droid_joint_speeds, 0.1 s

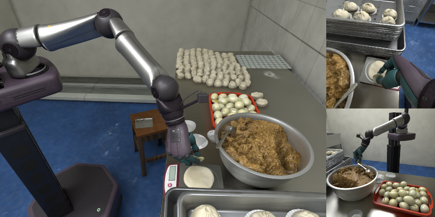R joints 36 80 -62 64 -115 -39 -115, 344 -654 934, 50 -21 -84, -76 -57 -30, 0, tips 13 35 125, 16 56 126, 6 44 68, -10 42 60, -22 41 55. Torso joints 778. Camera 12 -913 1424, 50 63 -59, 77 -63 -3

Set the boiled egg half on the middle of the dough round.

[0.21, 0.15, 0.05, -0.30, 0.04, -0.01, 0.04, 1.00, 0.000, 0.000, 0.000, 0.000, 0.000, 0.000, 0.000, 0.000, 0.000, 0.000, 0.000, 0.000, 0.000, 0.000, 0.000, 0.000]
